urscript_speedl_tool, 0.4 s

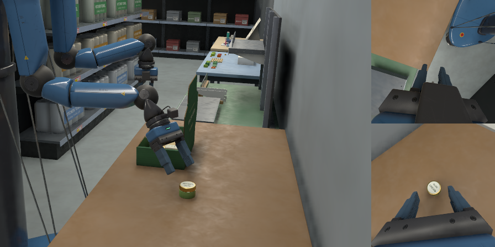R 4 490 1113, 48 77 -42, -66 0 -75, 72. L -148 454 1731, 0 100 -2, -100 0 -6, 31. Base. Camera 573, 1 31 95, 100 -4 0

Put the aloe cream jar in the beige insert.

speedl(in_tool([-0.003, -0.001, 0.095, -0.01, 0.00, 0.02]), a=5) # right
rq_move(59) # right
speedl(in_tool([0.000, 0.000, 0.000, 0.00, 0.00, 0.00]), a=5) # left
rq_move(170) # left
set_base([0.000, 0.000, 0.000])
